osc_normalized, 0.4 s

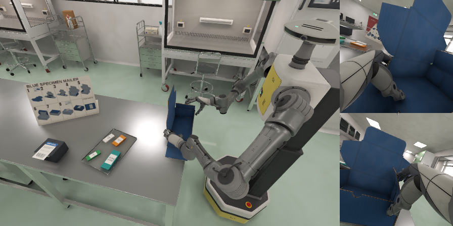R 522 -78 105, 59 28 -76, 81 -11 58, 97, tips 10 -4 134, 24 110 135, 6 107 135, -12 108 132. L 595 119 33, 17 -86 -49, -97 -6 -24, 87, tips 10 -1 135, 24 -105 135, 6 -104 135, -12 -99 131. Base. Camera 427 873 894, 20 -72 -66, -96 -29 3

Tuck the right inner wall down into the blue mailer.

[0.021, 0.042, -0.033, 0.159, 0.173, 0.395, -1.00, 0.002, 0.022, 0.008, 0.007, 0.016, -0.009, 0.000, 0.000, 0.000, 0.000, -0.011, 0.000, 0.000, 0.000, 0.000, 0.000, 0.000, 0.000, -0.74, 0.000, 0.000, 0.000, 0.000, 0.000, 0.000, 0.000, 0.000, 0.000, 0.000, 0.000, 0.000, 0.000, 0.000, 0.000]
